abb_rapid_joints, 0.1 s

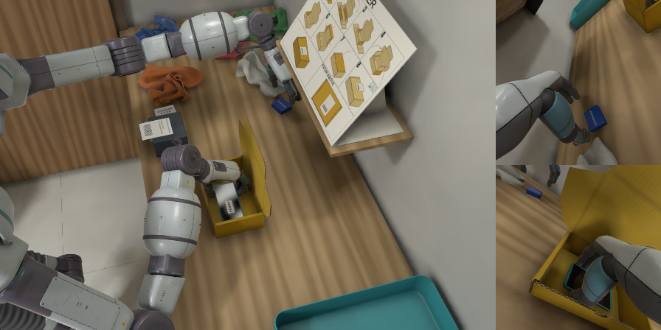R joints 65 21 -57 114 12 -94 62, 662 58 24, 2 5 -100, 100 0 2, 60, tips 21 17 153, 30 97 155, 5 98 155. L joints 89 34 -40 48 82 -72 -72, 952 376 80, 18 7 -98, -40 92 -1, 80, tips 21 -8 153, 30 -108 154, 6 -108 154. Torso joints 442. Base. Camera 501 -813 1239, 16 61 -78, 96 -26 0
T_ROB_R: MoveAbsJ [64.9,20.9,-57.1,113.5,12.4,-93.8,61.6], vmax, fine, tool0;
T_ROB_R: g_MoveTo 60.0;
T_ROB_R: Set_thumb [21.0,17.2,153.4];
T_ROB_R: Set_index [29.7,97.4,154.8];
T_ROB_R: Set_middle [5.4,97.8,154.7];
T_ROB_L: MoveAbsJ [88.6,34.0,-40.3,48.4,81.6,-72.3,-71.8], vmax, fine, tool0;
T_ROB_L: g_MoveTo 79.9;
T_ROB_L: Set_thumb [21.2,-7.6,152.9];
T_ROB_L: Set_index [29.9,-107.7,154.3];
T_ROB_L: Set_middle [5.6,-108.2,154.2];
Set_torso [442.0];
Set_base [0.0,0.0,0.0];

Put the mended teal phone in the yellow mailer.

T_ROB_R: MoveAbsJ [64.9,20.9,-57.1,113.5,12.4,-93.7,61.6], vmax, fine, tool0;
T_ROB_R: g_MoveTo 61.0;
T_ROB_R: Set_thumb [21.0,16.1,153.4];
T_ROB_R: Set_index [29.8,98.5,154.8];
T_ROB_R: Set_middle [5.6,98.8,154.7];
T_ROB_L: MoveAbsJ [88.6,34.0,-40.3,48.3,81.6,-72.3,-71.8], vmax, fine, tool0;
T_ROB_L: g_MoveTo 79.8;
T_ROB_L: Set_thumb [21.1,-7.6,152.9];
T_ROB_L: Set_index [29.9,-107.2,154.3];
T_ROB_L: Set_middle [5.6,-107.8,154.1];
Set_base [0.1,0.0,0.0];
